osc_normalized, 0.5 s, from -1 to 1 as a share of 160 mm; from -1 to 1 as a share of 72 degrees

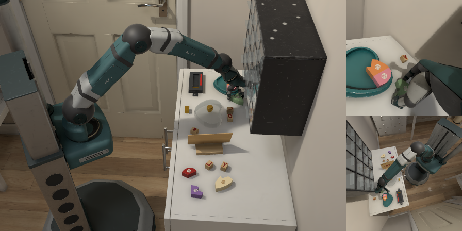R 707 -81 818, -6 14 -99, 94 -32 -10, 30, tips 15 10 124, 15 68 125, 6 44 72. Base. Camera -44 -1013 1855, 31 65 -70, 89 -45 -2

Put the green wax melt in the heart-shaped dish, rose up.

[0.018, -0.013, -0.005, 0.192, -0.117, -0.310, 0.44, 0.000, 0.000, 0.000, 0.000, 0.000, 0.000, 0.000, 0.000, 0.000, 0.000, 0.000, 0.000]
